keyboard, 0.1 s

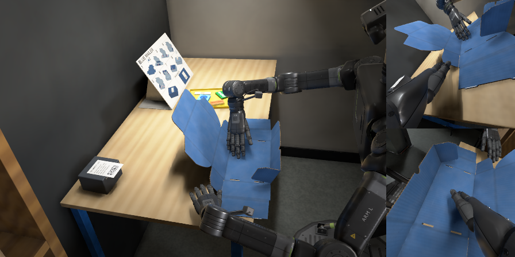R 161 815 1081, 38 90 22, -34 36 -87, 29, tips 55 104 74, 26 143 97, 5 153 102, -18 145 97, -40 123 85. L -12 851 711, -3 97 26, 17 26 -95, 30, tips 55 -104 75, 27 -143 96, 4 -154 102, -18 -145 98, -40 -123 85. Base. Camera 1649, -5 57 82, 100 9 0

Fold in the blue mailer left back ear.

R> x15 L> d19 r2 w5 k1 q1
